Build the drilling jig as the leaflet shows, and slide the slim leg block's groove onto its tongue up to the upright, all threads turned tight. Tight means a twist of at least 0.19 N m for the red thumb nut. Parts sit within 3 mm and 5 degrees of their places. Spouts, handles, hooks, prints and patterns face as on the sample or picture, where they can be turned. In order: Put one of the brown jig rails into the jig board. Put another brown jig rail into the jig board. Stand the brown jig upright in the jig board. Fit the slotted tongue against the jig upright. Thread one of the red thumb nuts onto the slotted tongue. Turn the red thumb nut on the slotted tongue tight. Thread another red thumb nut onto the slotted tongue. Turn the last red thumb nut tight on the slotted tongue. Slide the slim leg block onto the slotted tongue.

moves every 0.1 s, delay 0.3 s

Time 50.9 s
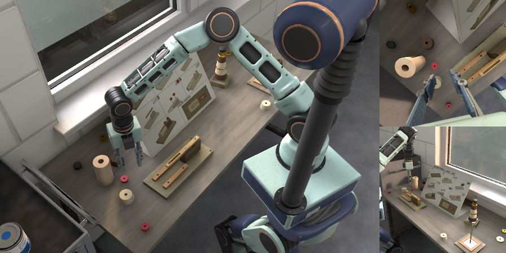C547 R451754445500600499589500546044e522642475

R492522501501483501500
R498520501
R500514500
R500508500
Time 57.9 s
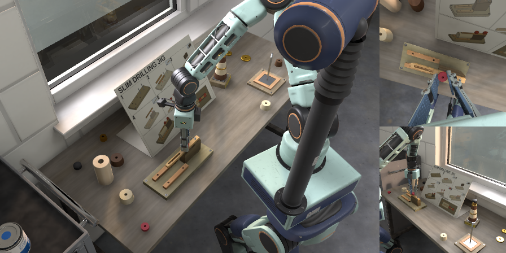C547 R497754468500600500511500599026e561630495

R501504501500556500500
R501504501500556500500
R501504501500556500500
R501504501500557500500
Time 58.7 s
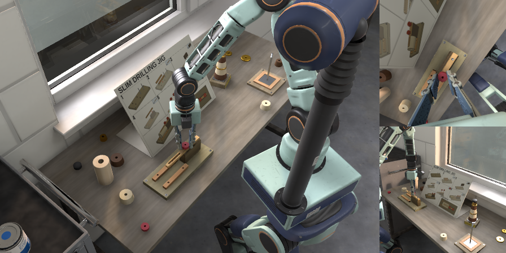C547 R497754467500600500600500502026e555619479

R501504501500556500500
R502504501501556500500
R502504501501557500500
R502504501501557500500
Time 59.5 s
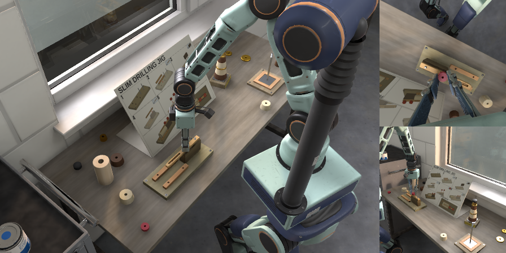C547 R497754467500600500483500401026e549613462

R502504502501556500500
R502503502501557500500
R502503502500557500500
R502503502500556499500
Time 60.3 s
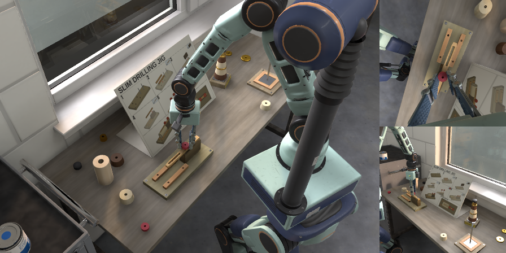C547 R497755467500600499401500516026e544612450

R502503502500556500500
R502503502500557500500
R502503502500557499500
R502503502500554499511
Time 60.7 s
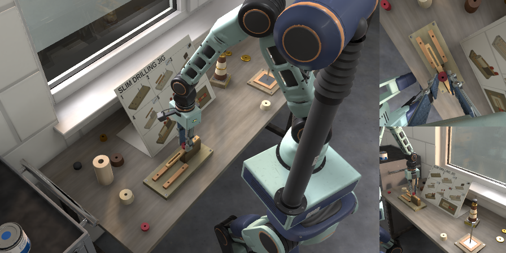C547 R497755467499600500454500589026e541613443

R502502502500541500500
R502501502500525500500e495503489
R500499500500512500500
hold
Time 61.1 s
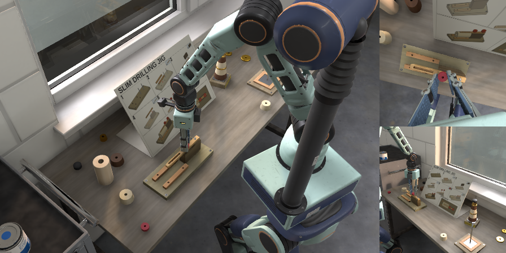C547 R497755467500600500531500595030e539614437

hold
hold
hold
hold
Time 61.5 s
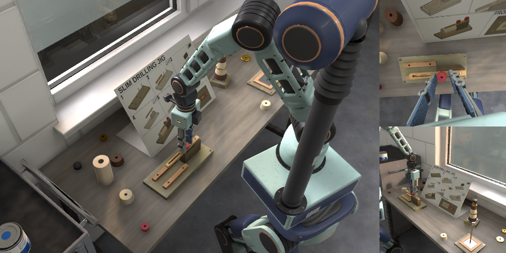C547 R498755468500600500545500589037e538614435

R500500500500484500500
R500500500500467499500
R500500501500455499500
R500500500500448500500
R500500500500445500500
R501500500500445500500
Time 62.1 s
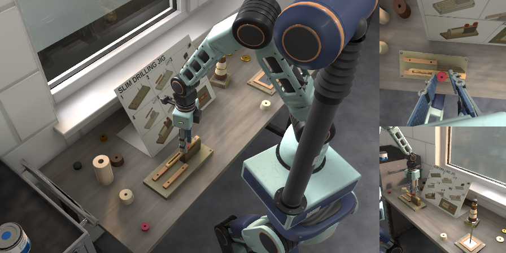C547 R498755468500600500515500599037e539614438

R500501500499445500500
R500500500499445500500
R499500500500444500500
R500500500500445500500
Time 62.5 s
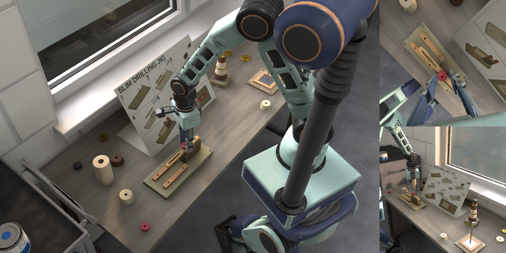C547 R498755468500600500446500584037e541613442

R500500500500445499500
R500500500500445499500
R500500500499445500500
R500500500499445500500
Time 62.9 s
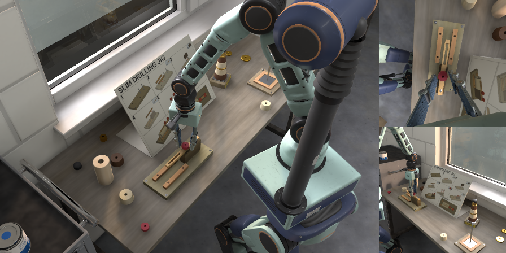C547 R498755468500600500400500507037e544612450

R500500500500444500500
R500501499500445500500
R500501500500445500500
R500500500500445500500
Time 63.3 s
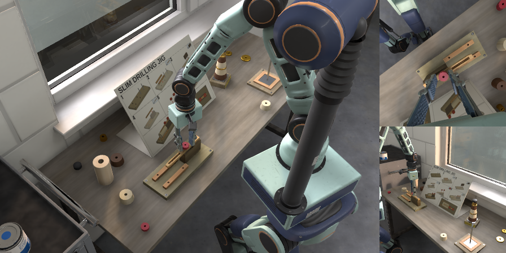C547 R498755468500600500427500431037e547613456

R500500500500445499500
R500500500500444499500
R500500500500445500500
R500500500499445500500
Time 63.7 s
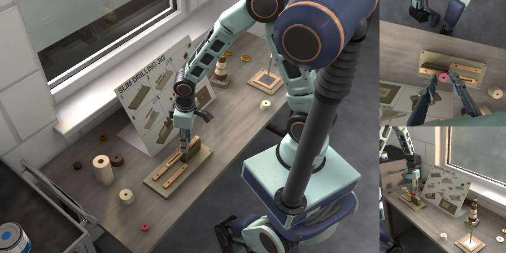C547 R498755468500600500501500400037e549614462

R500501500499444500500
R500501500500445500500
R500500499500445500500e508508520
R500500499500445500500
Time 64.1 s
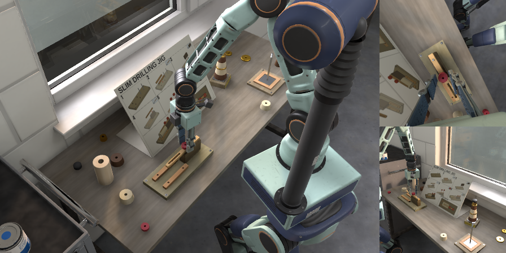C547 R498755468500600500575500434037e552616470

R500500501500444500500
R500500500500444500500
R500500500500445500500
R500500500500446500500
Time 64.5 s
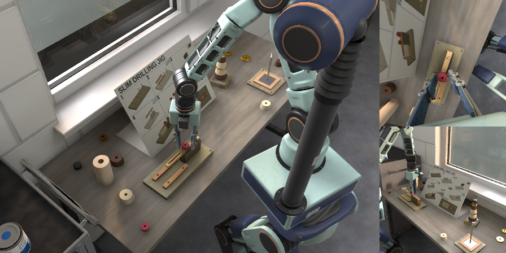C547 R498755468500600500600500510037e555619478

R500501500500445500500
R500501500500447500483
R500500500500460500500
R500500499500476500500
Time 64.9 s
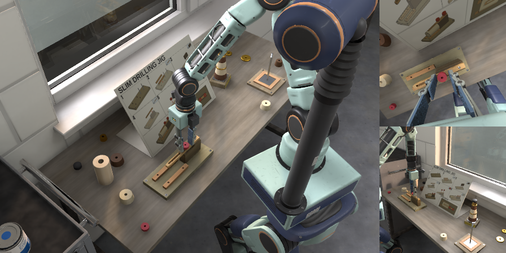C547 R498755468500600500568500573037e558622485

R500500500500490500500
hold
R500500501500500500500
hold
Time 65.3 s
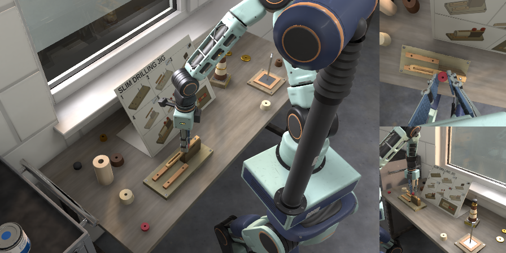C547 R498755468500600500515500599026e560627491

R500500501500500500490
hold
hold
R500500501500516500500
R500500501500532500500
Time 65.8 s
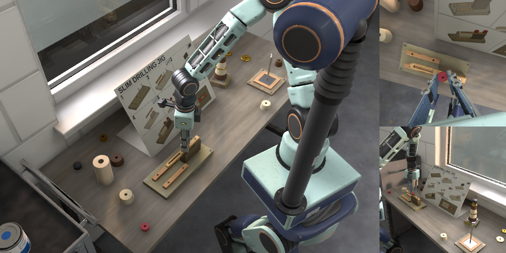C547 R498755468500600500512500599026e560627492

R500500501500544500500
R500500501500550500500
R501500501500553500500
R501500501500554500500
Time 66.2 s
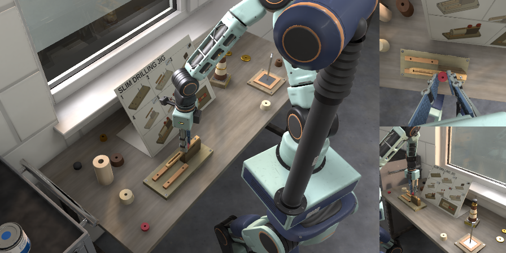C547 R498755467500600500541500591026e558624487

R501500502500554500500
R501500502500554500500
R501500502500554500500
R501500502500555500500
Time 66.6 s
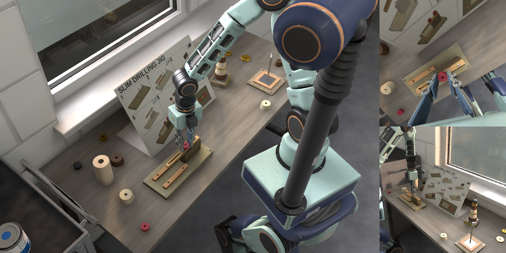C547 R497755467500600500593500536026e555619479

R501499502500554500500
R502499502500554500500
R502499502501554500500
R502499502501555500500
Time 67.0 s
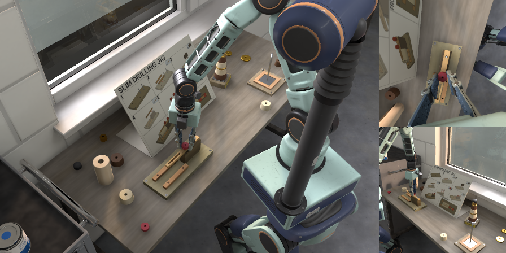C547 R497755467500600500591500459026e552616471

R502499502500555500500
R502499502500554500500
R502499502501554500500
R502499502501554500500
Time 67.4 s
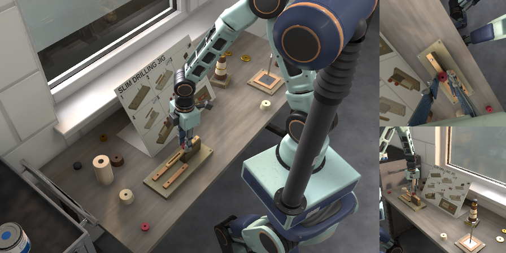C547 R497755467500600500535500406026e549614464

R502499502500554500500
R502499501500554500500
R502499501501555500500e496498488
R502499501500554500500
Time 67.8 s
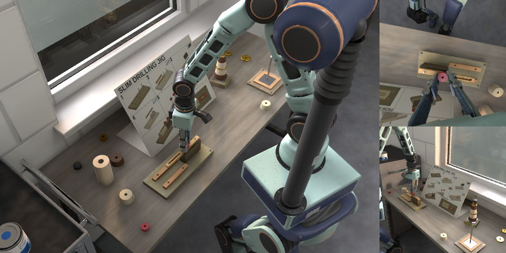C547 R497755467500600500468500405026e548613459

R502499501500554500500
R502499501500555500500
R502499501500554500500
R502499501500554500500
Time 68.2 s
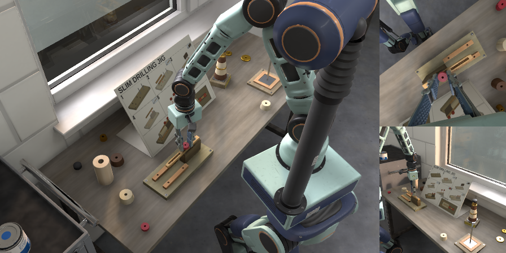C547 R497755467500600500406500465026e545613453

R502499501500554500500
R502499501501554500500
R502498501501554500500
R502498502501555500500
